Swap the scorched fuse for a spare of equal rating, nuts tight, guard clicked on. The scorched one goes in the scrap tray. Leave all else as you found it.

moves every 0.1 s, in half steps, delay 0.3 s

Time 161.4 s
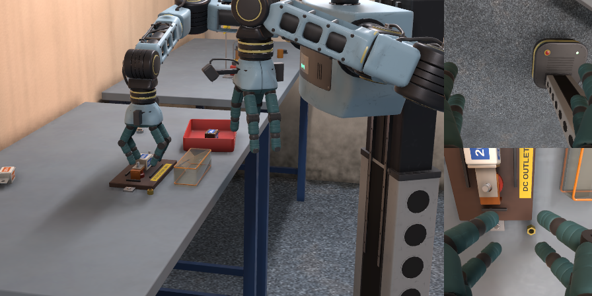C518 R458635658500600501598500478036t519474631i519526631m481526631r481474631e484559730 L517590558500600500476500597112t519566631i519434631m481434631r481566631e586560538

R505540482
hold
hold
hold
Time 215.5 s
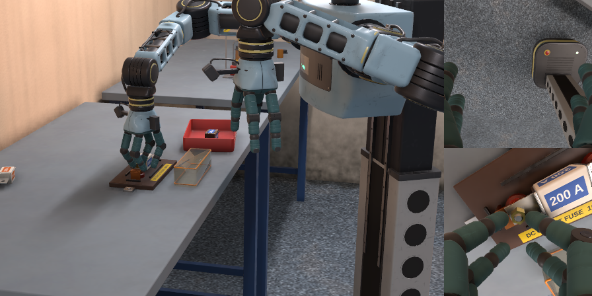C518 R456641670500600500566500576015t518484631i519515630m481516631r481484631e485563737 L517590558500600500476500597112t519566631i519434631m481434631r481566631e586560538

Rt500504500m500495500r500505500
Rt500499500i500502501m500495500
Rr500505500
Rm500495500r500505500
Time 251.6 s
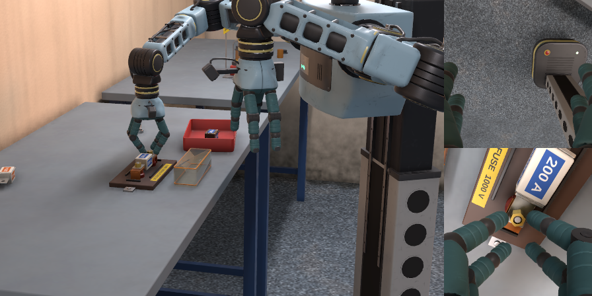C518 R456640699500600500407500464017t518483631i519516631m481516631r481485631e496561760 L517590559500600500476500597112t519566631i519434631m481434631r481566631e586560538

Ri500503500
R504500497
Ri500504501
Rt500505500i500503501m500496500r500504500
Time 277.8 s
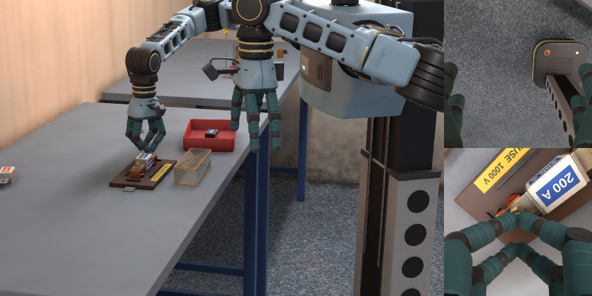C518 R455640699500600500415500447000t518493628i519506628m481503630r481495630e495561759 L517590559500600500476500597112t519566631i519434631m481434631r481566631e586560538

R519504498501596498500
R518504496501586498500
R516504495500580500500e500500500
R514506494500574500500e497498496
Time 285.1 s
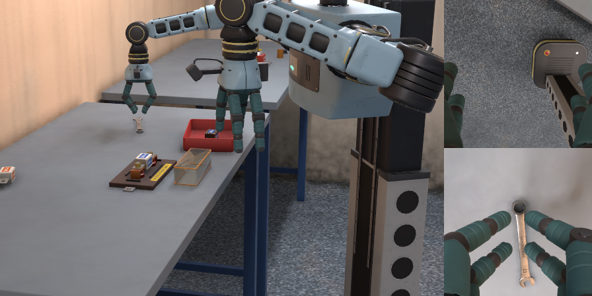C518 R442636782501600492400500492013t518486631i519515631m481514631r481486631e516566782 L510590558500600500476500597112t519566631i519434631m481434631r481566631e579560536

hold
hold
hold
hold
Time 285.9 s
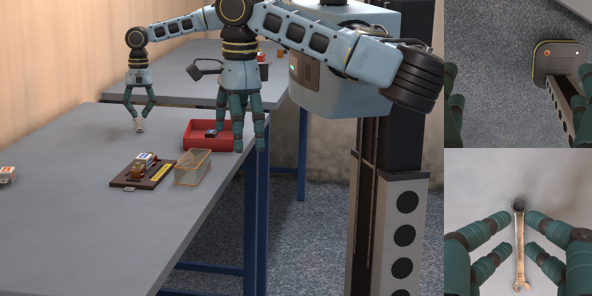C518 R441639783501600492401499487013t518486631i519515631m481514631r481486631e515565781 L510590558500600500476500597112t519566631i519434631m481434631r481566631e579561536

R500532500500498500500
R500526500
R503522499
R503518499
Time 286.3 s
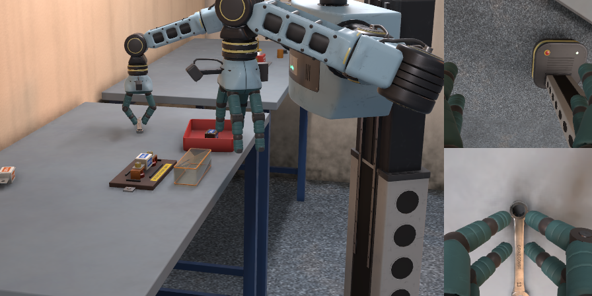C518 R441645783501600493401500485013t518486631i519515631m481514631r481486631e513566780 L510590558500600500476500597112t519566631i519434631m481434631r481566631e579561536

R503512499
hold
hold
hold
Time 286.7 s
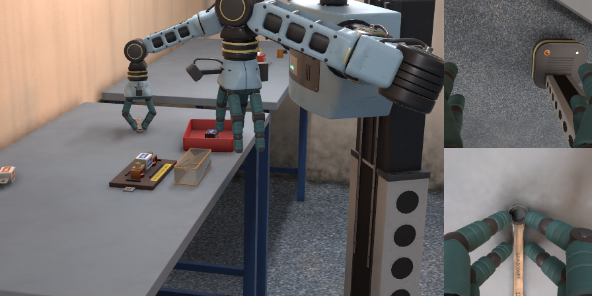C518 R441649783501600493401500485013t518486631i519515631m481514631r481486631e512567779 L510590558500600500476500597112t519566631i519434631m481434631r481566631e579561536

Rm500496500r500505500
hold
Rm500496500
Rm500496500
Rt500501500i500499500m500499500
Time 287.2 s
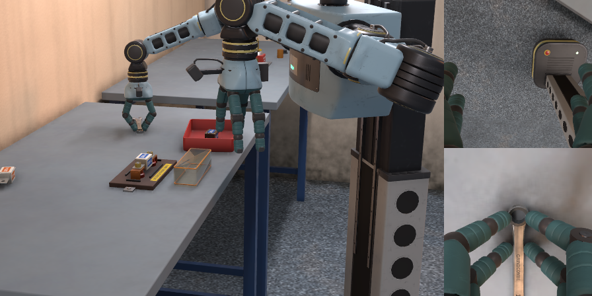C518 R441649783501600493401500485013t518486631i519515631m481513631r481488631e511567779 L510590558500600500476500597112t519566631i519434631m481434631r481566631e579561536

Rt500506498i500491497m500493497r500509496
Rm500492497
Rt500506498
Ri500494498m500494498r500506498
Rt500503499i500494498m500494497r500507497
Rt500504499i500493498m500493497r500508497
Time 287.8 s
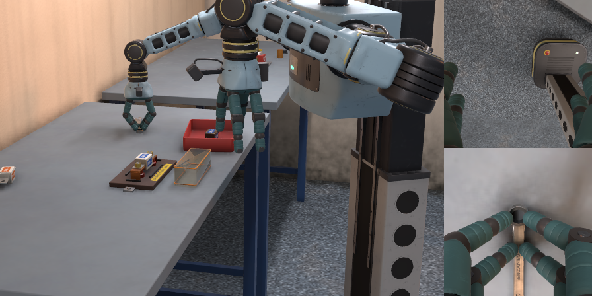C518 R441649783501600493401500485006t518489630i519511630m481508630r481494629e512567779 L510590558500600500476500597112t519566631i519434631m481434631r481566631e579561536

Rt500504498i500492497m500491496r500509496
Rt500505498i500491496m500490495r500511495
Rt500506497i500489495m500489494r500512494
Rt500507497i500488495m500488494r500513494
Rt500508497i500487494m500487493r500514493
Rt500508496i500486493m500485492r500515492
Rt500509495i500485492r500517491
Rt500510495i500483491m500483490r500518490
hold
Rt500512495i500481490m500481489r500520489
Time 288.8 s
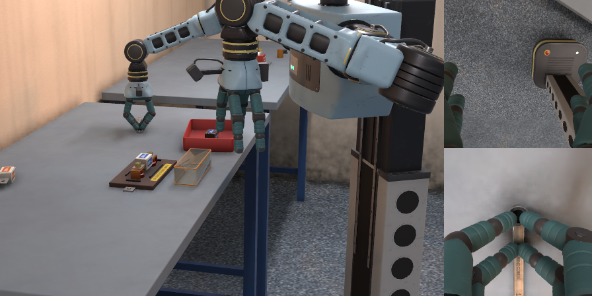C518 R441649783501600493401500485002t518491629i519509629m481507630r481494630e512567779 L510590558500600500476500597112t519566631i519434631m481434631r481566631e579561536

Rt500512494i500480489m500480488r500521488
Rt500513493i500479488m500479487r500522487
Rt500514493i500478488m500478487r500523486
Rt500515492i500477486m500477485r500524485
R502498501i500476486m500476485r500525484
R502494501500498500500t500516491i500475484m500475483r500526483
R503482499500490500500t500517491i500474484m500474483r500527482
R502464496500474500500t500518490i500473483m500473482r500528481
R504444484500440500500i500472482m500472481r500529480
R501430467500402500500t500519489i500471481m500471480r500530479
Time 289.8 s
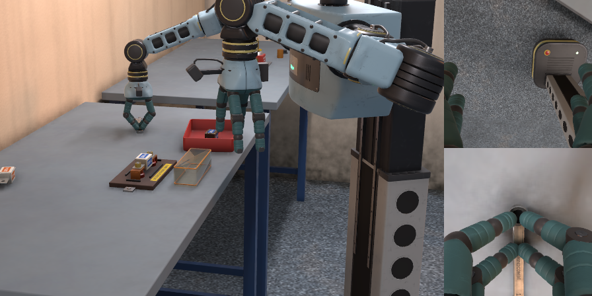C518 R441649783501600493401500485002t518491629i519509629m481506629r481494630e512567779 L510590558500600500476500597112t519566631i519434631m481434631r481566631e579561536

R500430437500372500500t500520489i500470480m500470479r500531478
R500436411500356500500t500520488i500469479m500469478r500532477
R501448386501352498500t500521488i500468478m500468477r500532476e482484491 Le498502499
R503460374501350498500t500522487i500467477m500467475r500533475e474484485
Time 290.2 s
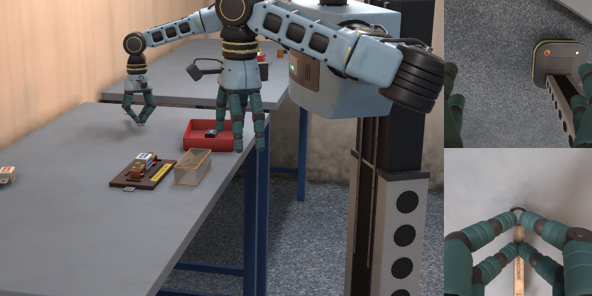C518 R441642781503600493409500458002t518491629i519509629m481507630r481494630e513566780 L510590558500600500476500597112t519566631i519434631m481434631r481566631e579561536

R502472371501350498500t500522486i500466475m500467474r500534473e470482480
R504482377498350499500t500523486m500466473r500535473e464486477
R504490386498350499500t500524485i500465473m500465472r500535471
R505498397498352499500i500464473m500464471r500536471
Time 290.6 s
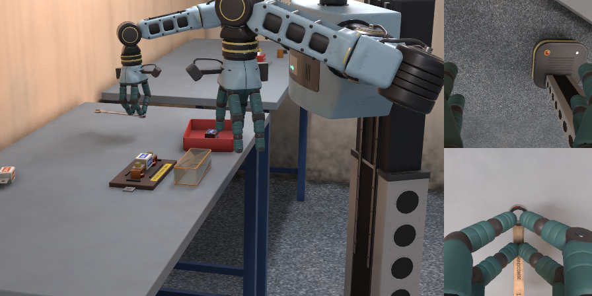C518 R441633765507600498468501405002t518491629i519509630m481507630r481494630e511563779 L510590558500600500476500597112t519566631i519434631m481434631r481566631e579561536

R503502410500352500500t500525484i500463471m500464470r500537469
R504508421500352500500
R503510432498350499500e478494482
R502514443498350499500e479492483
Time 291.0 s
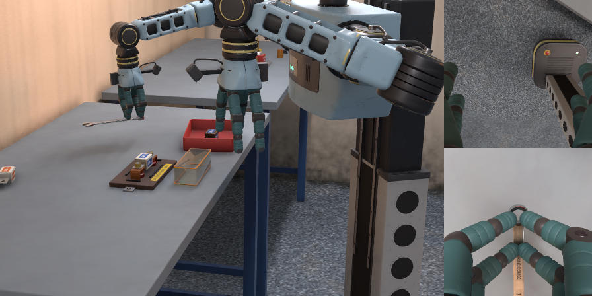C518 R441631746507600504550501413002t518491629i519509630m481507630r481494630e506562776 L510590558500600500476500597112t519566631i519434631m481434631r481566631e579561536

R504520457498362499500e486496488
R504526470500376500500
R504532484500412500500
R504534493
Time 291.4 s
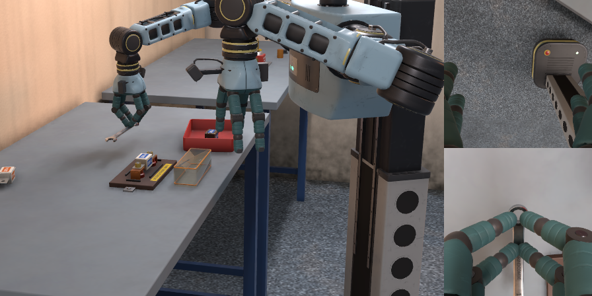C518 R441633735502600508598500479002t518491629i519509630m481507630r481494630e502561773 L510590557500600500476500597112t519566631i519434631m481434631r481566631e579561536

R503526499
hold
hold
hold
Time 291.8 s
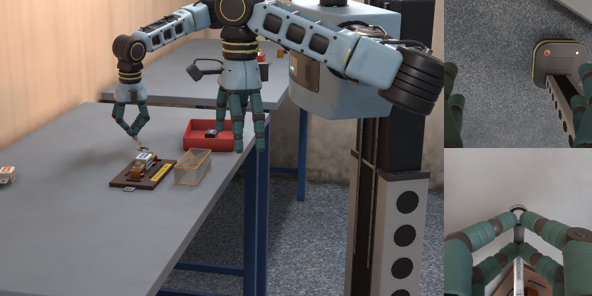C518 R441637731498600508594499534002t518491629i519509630m481507630r481494630e501562772 L510590557500600500476500597112t519566631i519434631m481434631r481566631e579561536

R503498499
hold
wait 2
R504496497497500501500
R505494494
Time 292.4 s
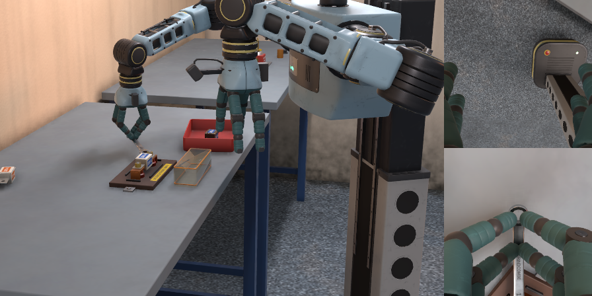C518 R442639731497600508593499536002t518491629i519509630m481507630r481494630e501562772 L510590558500600500476500597112t519566631i519434631m481434631r481566631e579561536

R508494493
R508494493
R508496493
hold
R504498496
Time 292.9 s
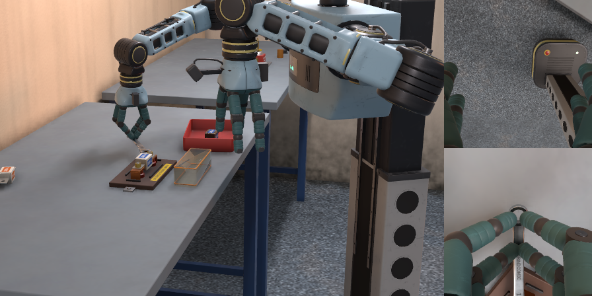C518 R442639730497600507593500536002t518491629i519509630m481507630r481494630e501562772 L510590558500600500476500597112t519566631i519434631m481434631r481566631e579561536

R504498496
hold
R506500496
R507500495
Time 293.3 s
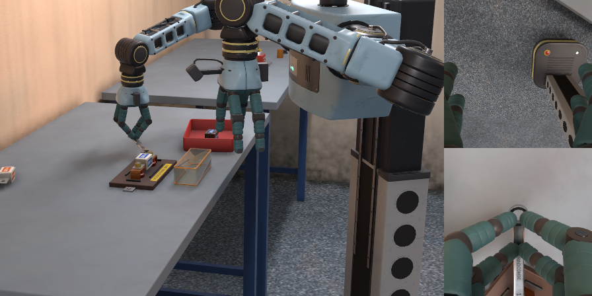C518 R443639729497600507593500536002t518491629i519509630m481507630r481494630e501562772 L510590557500600500476500597112t519566631i519434631m481434631r481566631e579561536

R508498493
R508498493
R507498490
R508498488
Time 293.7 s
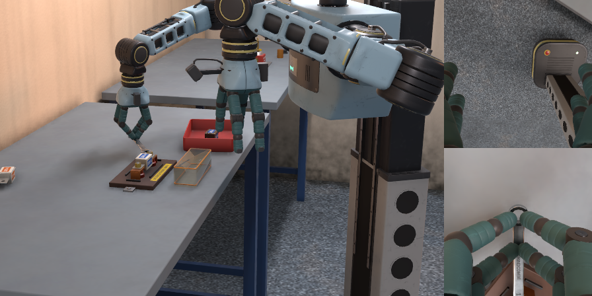C518 R443639728497600507593500536002t518492629i519510630m481507630r481494630e501562772 L510590558500600500476500597112t519566631i519434631m481434631r481566631e579561536

R509498487
R510498485
R504498497500500500500
hold
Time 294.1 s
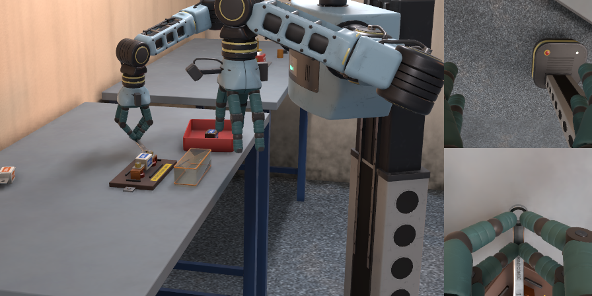C518 R444639728497600507594500535002t518491629i519509630m481506630r481494630e501562772 L510590558500600500476500597112t519566631i519434631m481434631r481566631e579561536

hold
hold
R502498496
hold
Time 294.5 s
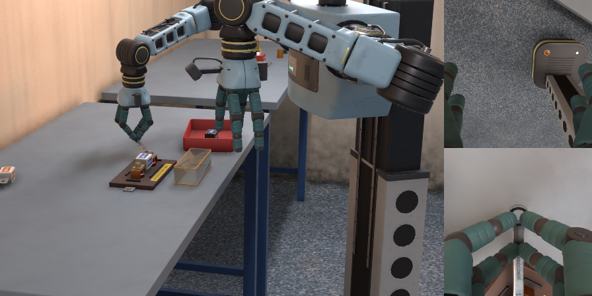C518 R444639728497600507594500535002t518491629i519509630m481507630r481494630e501562772 L510590558500600500476500597112t519566631i519434631m481434631r481566631e579561536

hold
R504498496
R505498494
R507498490
R509498487
R511498483
